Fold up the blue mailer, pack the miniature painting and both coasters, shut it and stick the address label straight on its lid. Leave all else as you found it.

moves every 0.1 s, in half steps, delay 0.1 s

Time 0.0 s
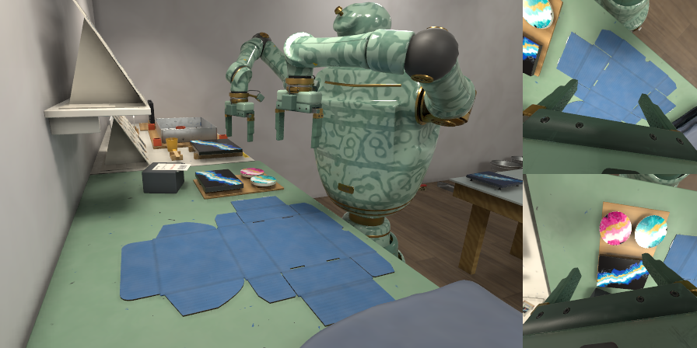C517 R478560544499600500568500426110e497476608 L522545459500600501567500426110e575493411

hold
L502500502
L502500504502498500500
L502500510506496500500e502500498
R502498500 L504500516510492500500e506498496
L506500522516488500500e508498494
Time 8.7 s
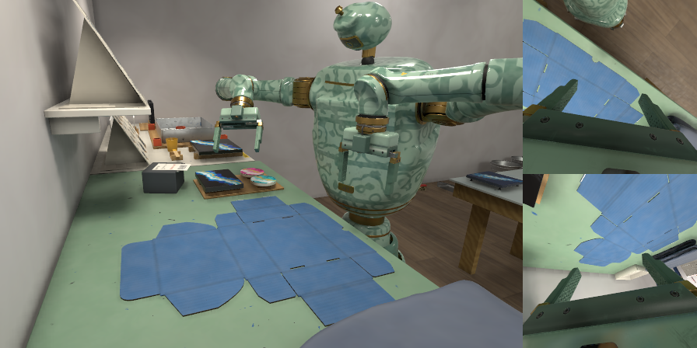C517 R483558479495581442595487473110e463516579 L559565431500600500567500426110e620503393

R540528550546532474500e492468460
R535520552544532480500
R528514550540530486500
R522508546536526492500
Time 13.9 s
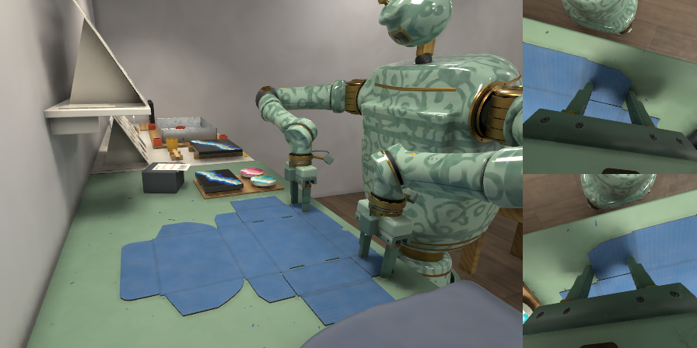C517 R528599479502600495536495407062e504526548 L559599402498600505537505407062e591526337

L496498510
L496498510504500502500
hold
R506498492 L500498508
R512496498 L508496508
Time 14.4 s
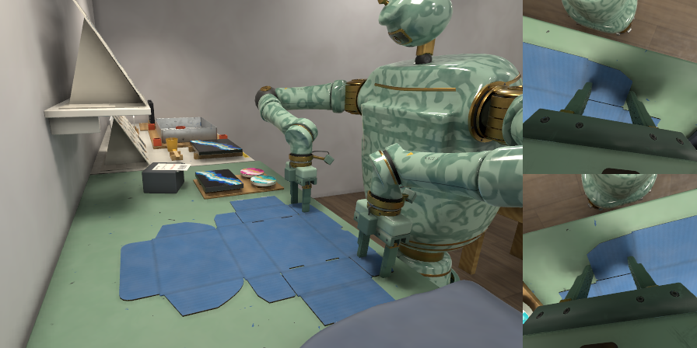C517 R528599479502600496537495407062e504526547 L559599402498600505537505407062e591526337

R520492504 L516494508
R516482504 L514482508
R508472498 L506472508
R504466492 L498466510
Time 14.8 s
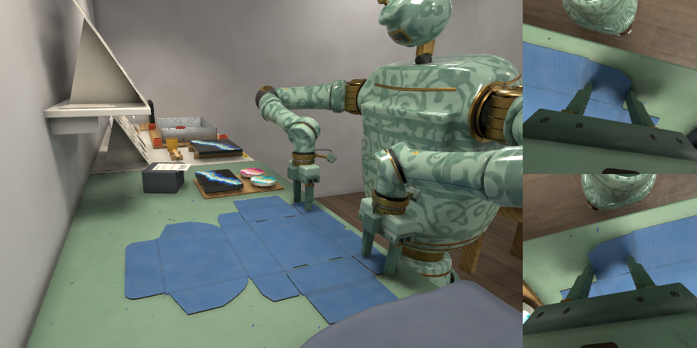C517 R530596480502600494537494407061e504524549 L562595403497600506537506407060e593525336

R506464488 L496466512
R508466486 L494466514
R506470486496498498500 L496470514
R498492506490498496500 L502490494510500504500
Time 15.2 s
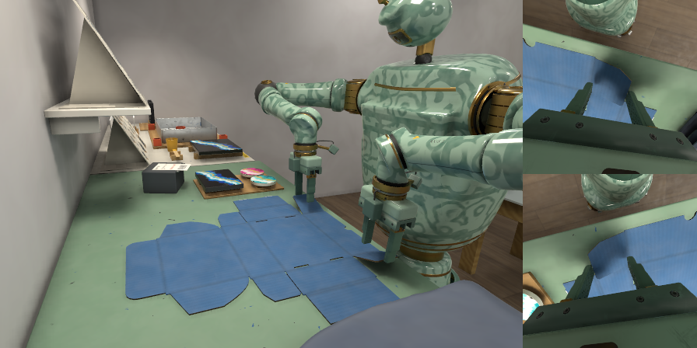C517 R531589478502600494537494407061e503519547 L561589404497600506537506407060e590520337

R490516526484500494500 L510516474516500506500
R494536524486500494500 L512536476514500506500
R498542508490500496500 L506542492510500504500
R502514490492500498500 L496514510508500504500
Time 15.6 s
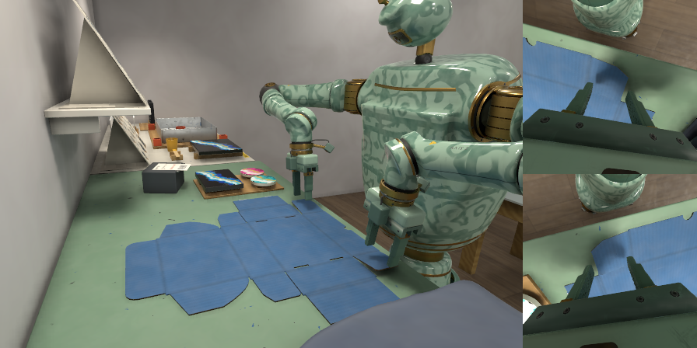C517 R530594481506599485537484408060e509526558 L562594401494599515536516408060e603526333

R508476478492500498500 L490476522508500504500
R512454472488500496500 L490454528510500504500
R516450468484500494500 L486452534516500506500
R520458458482500492500 L480460544518500506500
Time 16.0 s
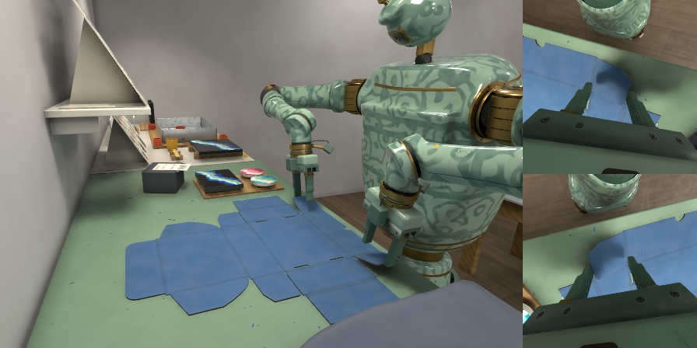C517 R531589478508598480536478409062e508523558 L561589404492598520536522409062e602523333

R520468452484500492500 L479468550518502506500
R518472452488500494500 L482472548514500506500
R521480450490500496500 L487478550510500504500
R521496450 L487494552506500502500
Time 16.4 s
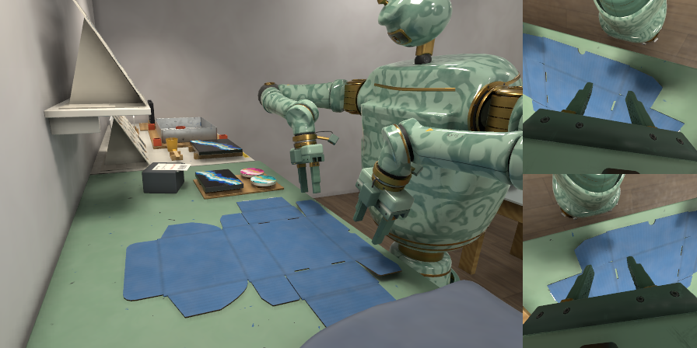C517 R535582467512595470535468412060e505522551 L556582415488594531535533412060e595523335

R520512452 L483510552
R518526456 L482526546
R518536462 L486536538
R512540474 L492540528
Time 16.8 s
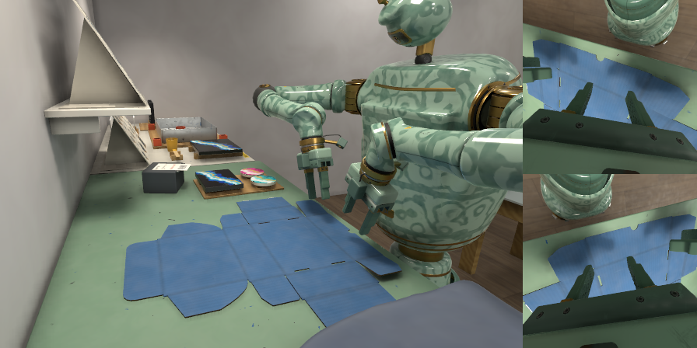C517 R539586457513594469535466413060e501526538 L553586425488594532535534413060e583527341

R508538482 L494538520
R504534490 L496536512
R502528500500500502500 L502530502498500500500
R488504530512500506500 L514504468488500496500
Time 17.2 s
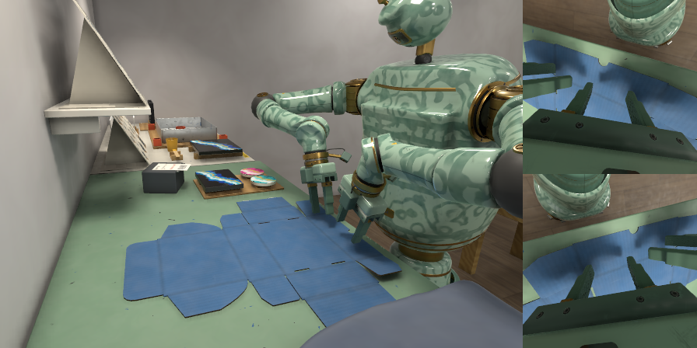C517 R540595454513594469535466413060e501532535 L551595428488594531535533412060e580533344

R475478560524500510500 L521478436476500492500
R455466564528500512500 L509466420470500490500
R437468551528500512500 L485468420470500488500
R412476525522500508500 L451478422476500490500
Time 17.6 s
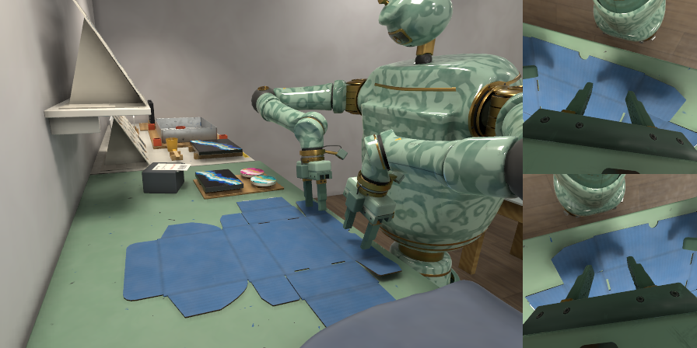C517 R531589465505599486537485408060e501521539 L553589413494599513536514408060e582522341

R396486503516500506500 L425488429484500494500
R390496493 L413496431
R390502491 L413500431
R390504491 L413504431498500500500
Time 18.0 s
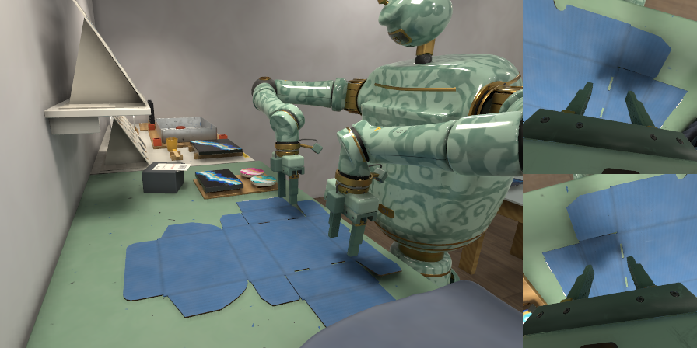C517 R511588465503600493537493407060e501518539 L538588400497600507537507407060e582519341

R390506491 L413506433
R390508491 L413508433
R396510491 L417512435
R422526493 L438526451
